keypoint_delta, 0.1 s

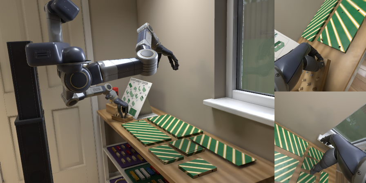R 147 151 1352, 0 100 0, 94 0 34, 96, tips 15 -12 123, 21 106 124, 4 106 125, -13 107 122, -28 104 102. L -132 524 1716, 0 100 0, -99 0 11, 0, tips 15 -38 124, 17 -56 126, 7 -44 67, -10 -40 59, -21 -40 54. Base. Camera 1330, -1 20 98, 100 6 0

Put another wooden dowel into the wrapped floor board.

L500501499500499500500499500t501489496i502512496m500500498r500499498l500499498 B500500500
